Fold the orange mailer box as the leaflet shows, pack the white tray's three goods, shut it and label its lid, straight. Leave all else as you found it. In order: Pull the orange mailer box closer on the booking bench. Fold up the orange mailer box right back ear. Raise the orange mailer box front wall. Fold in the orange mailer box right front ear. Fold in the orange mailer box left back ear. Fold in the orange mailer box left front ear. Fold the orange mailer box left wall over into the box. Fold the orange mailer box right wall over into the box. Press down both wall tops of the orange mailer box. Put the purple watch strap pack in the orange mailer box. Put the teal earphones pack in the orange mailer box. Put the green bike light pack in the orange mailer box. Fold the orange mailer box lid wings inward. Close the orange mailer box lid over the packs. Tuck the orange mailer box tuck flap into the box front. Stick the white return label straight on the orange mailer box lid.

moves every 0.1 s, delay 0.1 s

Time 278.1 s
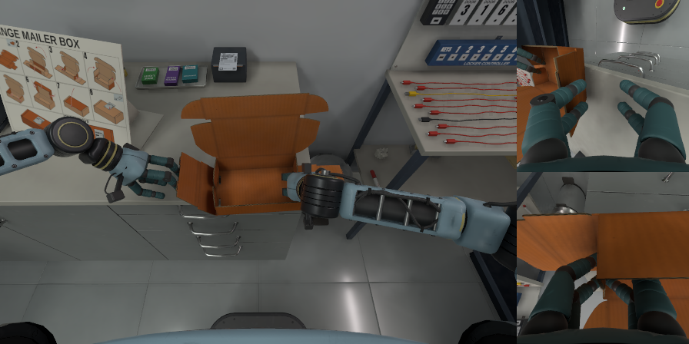C556 R528642338497580560400500495000t518496631i519508630m481508630r481496630e602589281 L450631331559581504419559495044t519530631i519470631m481470631r481531631e381558268 E500556

L551481503500500503500i500497500
L553488503499500505500t500504500i500495500m500496500r500504500
L553497502499500507500r500503500
L550508502499500510500i500495500m500496500r500503500e530495541
L541518502500500513500m500496500e534496541
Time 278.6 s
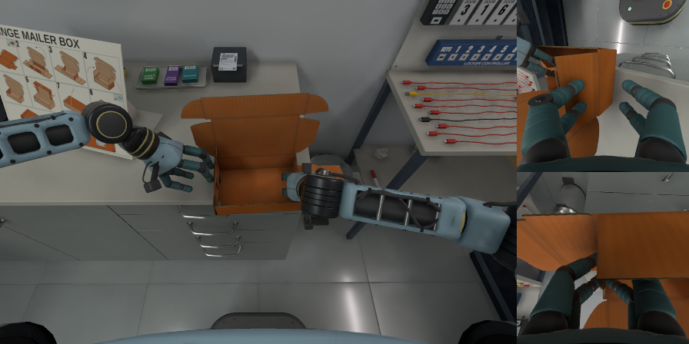C556 R528642338497580560400500495000t518496631i519508630m481508630r481496630e602589281 L470626332554584503416554494051t519534631i519467631m481468631r481533631e387556278 E500556

Rt501522486i500465476 L532525501500500516500t500494500i500505501m500504501r500494500e536495539
L521527500499500519500t500488500i500512500m500511501r500488500
L513526500499500520500t500488500i500512500m500511501r500488500
L505521500499500520500t500488500i500512500m500512500r500488500
L502517499499500517500t500501500i500512500r500500499
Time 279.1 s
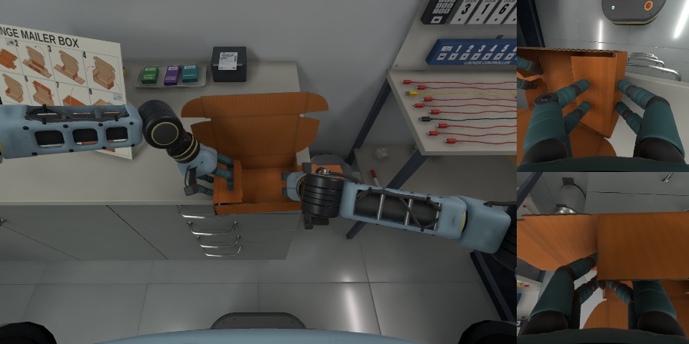C556 R528642338497580560400500495000t518495630i519507630m481508630r481496630e602588281 L479634333533594502406533494035t519526631i519475631m481474632r481526631e400554293 E500556

L501514499499500515500t500495498i500507498m500509497r500491497
L501512499499500513500t500495498r500491497
L499509499500500511500i500501498m500503498
L498508499500500509500t500495499i500502499m500503499r500491499
L498506499500500507500t500495499i500503499m500504499r500491498
